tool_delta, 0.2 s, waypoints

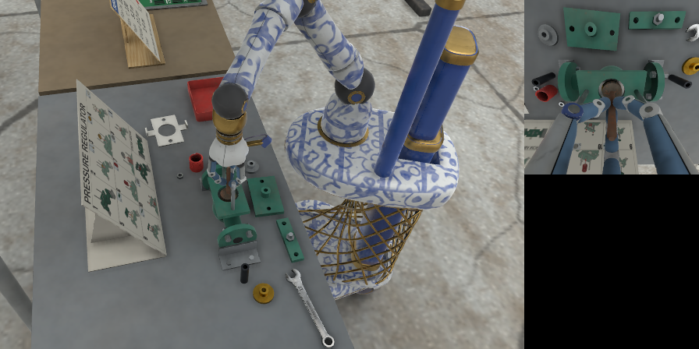R -24 896 752, 0 100 -1, -24 -1 -97, 6, tips 0 -10 147, 10 5 147, -10 6 147. Base. Camera 1063, 5 76 65, 100 -7 0

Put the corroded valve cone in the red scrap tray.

R500500449500500500494t500505497i493496496m506496497 B500500500
